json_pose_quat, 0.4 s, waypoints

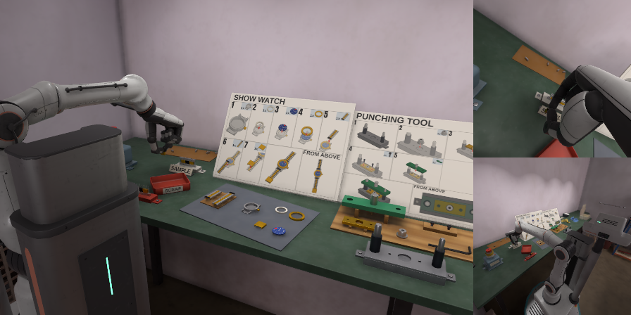R 135 -517 86, 1 -3 -100, 4 -100 3, 0, tips 24 56 155, 26 77 157, 9 64 89, -14 61 80, -31 59 72. Base. Camera -793 345 539, 54 -77 -35, -82 -57 0
{"arm": {"position": [0.135, -0.517, 0.086], "rotation": [0.014, 1.000, 0.019, 0.002], "gripper": 0.000, "thumb": [0.024, 0.056, 0.155], "index": [0.026, 0.077, 0.157], "middle": [0.009, 0.064, 0.089], "ring": [-0.014, 0.061, 0.080], "little": [-0.031, 0.059, 0.072]}, "base": [0.000, 0.000, 0.000]}

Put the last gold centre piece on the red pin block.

{"arm": {"position": [0.097, -0.417, 0.087], "rotation": [0.006, 1.000, 0.017, -0.001], "thumb": [0.025, 0.062, 0.152], "index": [0.028, 0.070, 0.153], "ring": [-0.014, 0.060, 0.080], "little": [-0.030, 0.059, 0.072]}}
